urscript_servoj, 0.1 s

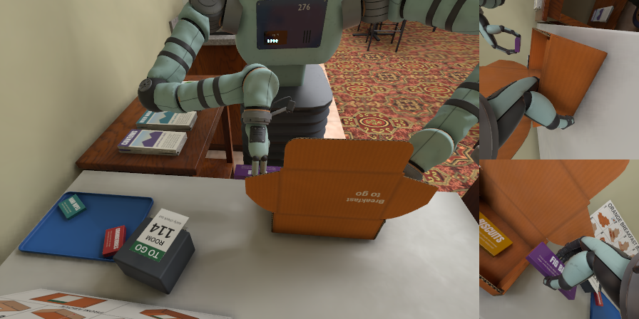R joints 55 37 -56 118 66 -122 118, 462 -80 906, 1 -3 -100, 100 -4 1, 35, tips 13 14 104, 18 61 105, 3 61 105. L joints 80 61 -111 96 5 4 32, 516 185 813, 50 -2 -87, 2 100 -1, 36, tips 13 -16 105, 18 -64 105, 4 -64 105. Torso joints 259. Base. Camera 894 -72 1324, -75 -9 -66, -7 100 -6
servoj([0.9514, 0.6373, -0.9715, 2.0638, 1.1590, -2.1227, 2.0514]) # right
rq_move(145) # right
set_thumb([0.013, 0.014, 0.104]) # right
set_index([0.018, 0.061, 0.105]) # right
set_middle([0.003, 0.061, 0.105]) # right
servoj([1.4050, 1.0704, -1.9349, 1.6804, 0.0831, 0.0677, 0.5613]) # left
rq_move(143) # left
set_thumb([0.013, -0.016, 0.105]) # left
set_index([0.018, -0.064, 0.105]) # left
set_middle([0.004, -0.064, 0.105]) # left
set_torso([0.259])
set_base([0.000, 0.000, 0.0000])

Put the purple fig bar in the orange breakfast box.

servoj([1.0171, 0.4778, -1.0075, 1.9409, 1.1582, -2.1802, 2.1070]) # right
rq_move(192) # right
set_thumb([0.014, 0.031, 0.101]) # right
set_index([0.017, 0.051, 0.103]) # right
set_middle([0.004, 0.055, 0.103]) # right
servoj([1.4041, 1.0708, -1.9339, 1.6807, 0.0827, 0.0683, 0.5608]) # left
set_thumb([0.013, -0.015, 0.105]) # left
set_index([0.017, -0.063, 0.105]) # left
set_base([0.000, 0.000, 0.0001])
